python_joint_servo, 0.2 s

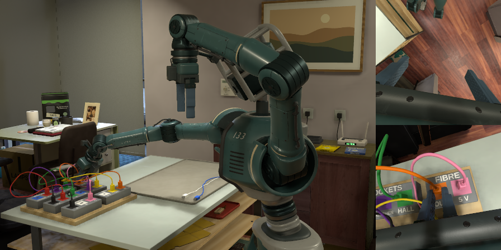R joints 81 57 -92 46 -112 50 43, 606 -646 74, 42 -42 -80, -70 -72 1, 14. L joints 162 37 -115 96 -33 108 -125, 305 178 471, 0 0 -100, 0 100 0, 110. Torso joints 429. Base. Camera 533 1310 633, -20 -96 -17, -98 20 -1
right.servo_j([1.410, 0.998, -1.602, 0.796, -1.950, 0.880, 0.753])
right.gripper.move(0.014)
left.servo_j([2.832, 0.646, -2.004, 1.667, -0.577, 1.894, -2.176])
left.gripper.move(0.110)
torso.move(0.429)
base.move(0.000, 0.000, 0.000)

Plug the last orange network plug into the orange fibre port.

right.servo_j([1.411, 0.997, -1.601, 0.792, -1.948, 0.881, 0.749])
right.gripper.move(0.024)
left.servo_j([2.832, 0.646, -2.005, 1.668, -0.577, 1.892, -2.176])
